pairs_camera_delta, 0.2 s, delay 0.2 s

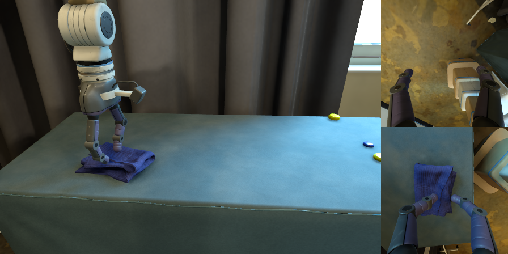R -159 48 532, 2 90 44, -31 42 -85, 27, tips 0 -22 146, 0 21 147. L -843 21 227, 3 90 43, 78 -29 56, 126, tips 0 75 146, 0 -74 147. Camera 320, -3 -90 -44

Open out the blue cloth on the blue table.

R: position x=-15 y=-9 z=+4 rotation rx=-0.1 ry=+0.1 rz=-0.1 grip=-1 thumb thumb_x=+0 thumb_y=+1 thumb_z=+0 index index_x=+0 index_y=+0 index_z=+0 | L: position x=-1 y=+0 z=+1 rotation rx=+0.1 ry=+0.0 rz=+0.0
